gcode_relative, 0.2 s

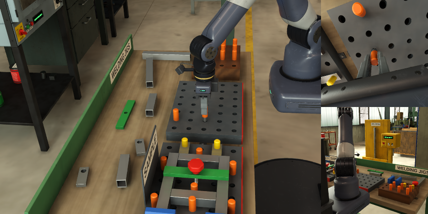R 407 277 86, 0 -1 -100, 0 -100 1, 18. Base. Camera 315 1428 842, 17 -82 -54, -98 -17 -6

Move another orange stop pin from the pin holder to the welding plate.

G91 G1 X-0.5 Y0.2 Z-10.2 A0.0 B0.0 C0.0 S8.9
